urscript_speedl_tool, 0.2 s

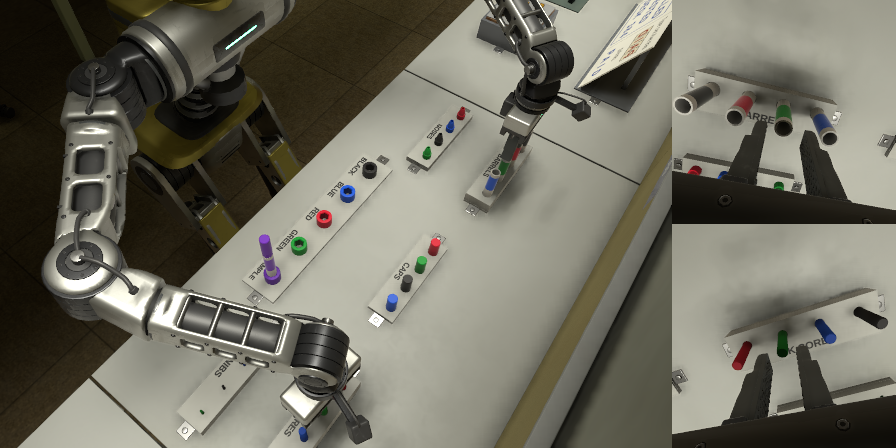R -21 794 199, 0 100 0, -67 0 -74, 25. L 351 778 685, 0 100 0, -59 0 -80, 33. Base. Camera 906, 0 84 54, 100 0 0

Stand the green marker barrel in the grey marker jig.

speedl(in_tool([0.000, 0.000, 0.000, 0.00, 0.00, 0.00]), a=5) # right
rq_move(198) # right
speedl(in_tool([-0.011, 0.001, 0.055, 0.00, 0.00, 0.00]), a=5) # left
rq_move(177) # left
set_base([0.000, 0.000, 0.00])
